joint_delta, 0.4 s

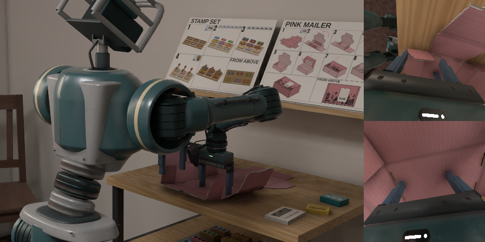R joints 93 13 -112 86 -85 69 -107, 460 -18 15, 0 0 -100, 2 100 0, 104. L joints 86 37 -95 113 85 -84 -15, 398 116 60, 0 0 -100, 100 -1 0, 81. Torso joints 343. Base. Camera -906 -1229 567, 69 70 -18, 71 -70 2

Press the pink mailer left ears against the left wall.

R487497492495494491494501 L512463523372525485407499 T499 B500500500
